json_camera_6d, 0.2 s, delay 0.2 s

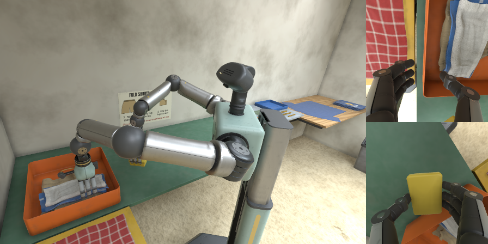R -258 205 1134, -7 91 41, -8 40 -91, 60, tips 0 -41 144, 23 37 146, 0 37 146, -23 37 146. L -430 296 885, -12 87 48, -52 -47 72, 53, tips 0 36 145, 23 -35 147, 0 -35 147, -23 -35 147. Base. Camera 830, 7 -91 -42
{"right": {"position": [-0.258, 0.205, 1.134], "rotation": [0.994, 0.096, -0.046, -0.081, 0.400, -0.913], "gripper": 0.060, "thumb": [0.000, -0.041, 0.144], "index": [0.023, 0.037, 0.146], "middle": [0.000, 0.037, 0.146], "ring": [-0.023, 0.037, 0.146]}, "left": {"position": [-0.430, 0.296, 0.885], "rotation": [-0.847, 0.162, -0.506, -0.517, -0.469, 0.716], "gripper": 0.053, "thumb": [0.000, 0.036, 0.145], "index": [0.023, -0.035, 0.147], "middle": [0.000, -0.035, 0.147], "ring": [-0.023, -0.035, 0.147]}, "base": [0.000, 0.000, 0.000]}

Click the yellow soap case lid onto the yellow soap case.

{"right": {"position": [-0.307, 0.187, 1.141], "rotation": [0.974, -0.020, 0.224, 0.212, 0.416, -0.884], "gripper": 0.045, "thumb": [0.000, -0.014, 0.139], "index": [0.023, 0.024, 0.145], "middle": [0.000, 0.023, 0.143], "ring": [-0.023, 0.023, 0.144]}, "left": {"position": [-0.430, 0.296, 0.885], "rotation": [-0.847, 0.162, -0.506, -0.517, -0.470, 0.716], "gripper": 0.054, "thumb": [0.000, 0.036, 0.145], "index": [0.023, -0.034, 0.147], "middle": [0.000, -0.035, 0.147], "ring": [-0.023, -0.034, 0.147]}, "base": [0.000, 0.000, 0.000]}
